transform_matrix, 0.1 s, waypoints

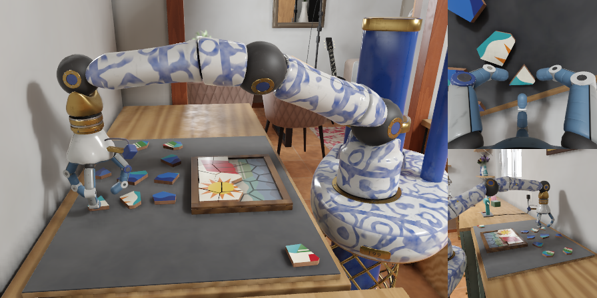R 427 -499 32, -1 0 -100, 89 -46 -1, 52, tips 0 -34 134, 29 17 135, -30 17 135. Base. Camera 941 0 407, -85 -37 -37, -39 92 0
matrix: 0.462 0.887 -0.014 0.427 0.887 -0.462 0.005 -0.499 -0.002 -0.014 -1.000 0.032; gripper: 0.052; thumb: 0.000 -0.034 0.134; index: 0.029 0.017 0.135; middle: -0.030 0.017 0.135
base: 0.000 0.000 0.000

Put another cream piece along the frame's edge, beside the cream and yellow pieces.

matrix: 0.472 0.881 -0.004 0.429 0.881 -0.472 0.000 -0.500 -0.002 -0.003 -1.000 0.030
